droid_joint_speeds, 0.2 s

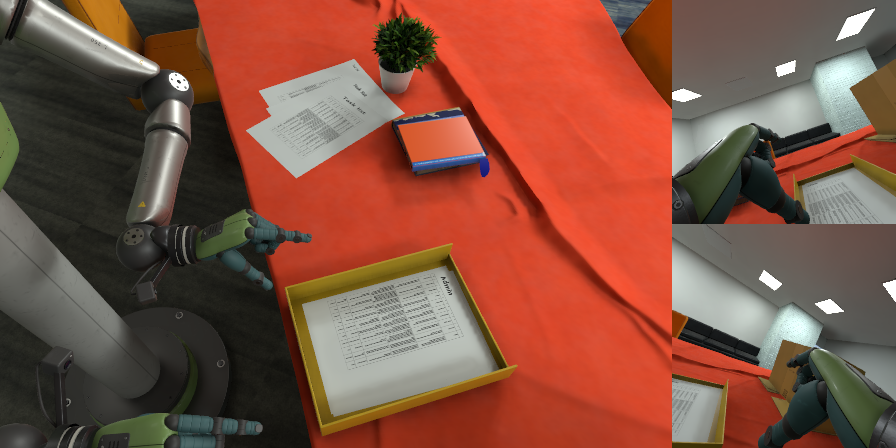R joints -25 49 8 127 -18 -20 76, 496 -341 1001, 76 18 -63, 65 -11 75, 72, tips 15 -12 123, 15 105 124, 6 44 75, -10 41 66, -22 39 59. L joints 46 9 -91 97 -44 -93 110, 543 -79 947, 81 -13 -57, -58 -28 -77, 72, tips 15 12 123, 15 -106 124, 6 -44 74, -10 -40 66, -21 -39 59. Camera 627 -459 1583, 0 58 -82, 100 0 0

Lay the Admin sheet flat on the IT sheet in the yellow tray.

done
